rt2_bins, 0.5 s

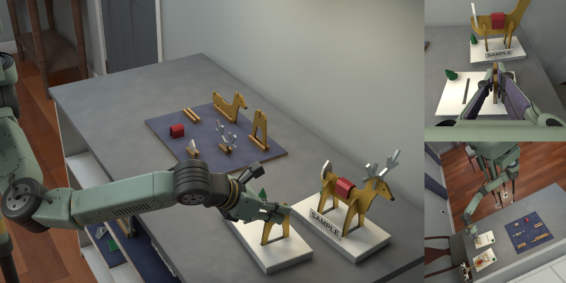R 508 -693 925, 76 -29 -58, -35 -94 1, 5. Base. Camera -219 -1204 1677, 60 59 -55, 70 -71 1

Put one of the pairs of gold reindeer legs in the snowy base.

0 128 128 125 128 128 128 255 128 128 128
